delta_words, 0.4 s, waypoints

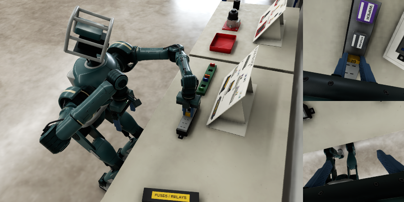R -172 768 716, 0 100 0, -42 0 -91, 110. L 109 947 891, 0 100 0, 91 0 -41, 28. Base. Camera 1012, -6 69 72, 100 8 0

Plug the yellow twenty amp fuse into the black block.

R right 0 tipaway 0 L up 2 tipaway 0 open 15 B500500500
